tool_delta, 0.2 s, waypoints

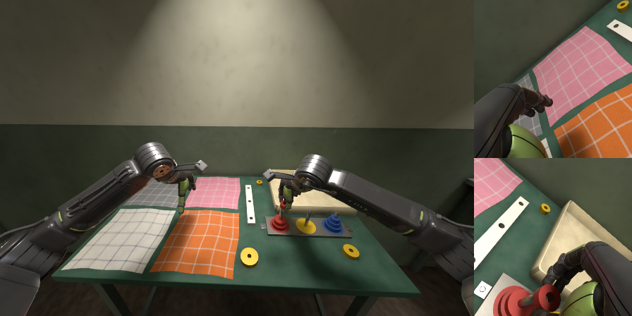R 171 389 432, 0 100 0, 3 0 100, 25, tips 15 25 124, 24 65 125, 6 65 125, -10 43 56, -22 42 51. L -170 358 427, 0 100 0, -4 0 -100, 96, tips 15 12 123, 21 -106 124, 4 -106 125, -13 -107 122, -28 -104 102. Base. Camera 1310, 0 44 90, 100 0 0

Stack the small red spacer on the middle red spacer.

R507504511500500500485t501513497i499493498m500496499r500500500l500500500 L500500500500500500500 B500500500
